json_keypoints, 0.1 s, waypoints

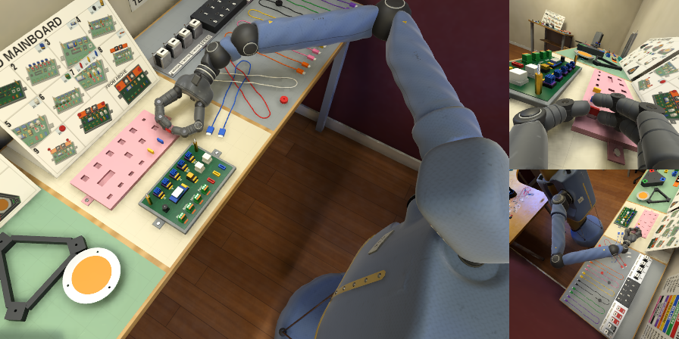R 768 -54 773, -7 96 -26, 95 14 27, 6, tips 0 -18 160, 15 6 159, -15 16 160. Base. Camera 233 352 1618, 27 -44 -85, -83 -56 3
{"arm": {"points": [776.6, -169.4, 804.9, 755.9, -55.8, 769.7, 781.1, -52.0, 776.9], "thumb": [0.0, -17.7, 159.6], "index": [15.2, 6.2, 158.9], "middle": [-15.2, 16.2, 160.2]}, "base": [0.0, 0.0, 0.000]}

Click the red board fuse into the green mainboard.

{"arm": {"points": [775.5, -170.1, 802.6, 758.7, -56.0, 768.2, 777.7, -53.2, 774.0], "thumb": [0.0, -14.0, 157.0], "index": [15.2, 7.9, 159.1], "middle": [-15.2, 10.3, 157.4]}}
